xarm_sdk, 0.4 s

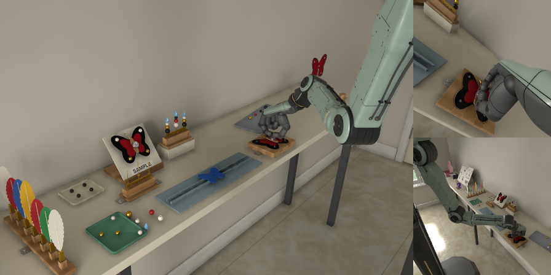R 553 -281 35, 1 0 -100, 100 4 1, 0, tips 23 43 125, 26 66 128, 8 52 85, -13 48 76. Base. Camera -185 848 694, 62 -65 -45, -71 -70 3
arm.set_servo_cartesian([552.6, -281.3, 35.3, 179.2, 0.2, 92.1])
arm.set_gripper_position(0)
arm.move_thumb(22.7, 43.2, 124.7)
arm.move_index(25.6, 66.2, 127.9)
arm.move_middle(8.2, 52.4, 85.3)
arm.move_ring(-13.3, 48.5, 75.8)
base.move(0.0, 0.0, 0.0)

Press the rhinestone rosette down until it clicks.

arm.set_servo_cartesian([548.3, -274.0, 52.0, 179.7, -0.1, 92.2])
arm.move_thumb(22.7, 42.2, 127.6)
arm.move_index(24.6, 66.3, 129.8)
arm.move_middle(8.2, 52.3, 86.0)
arm.move_ring(-13.3, 48.4, 76.5)
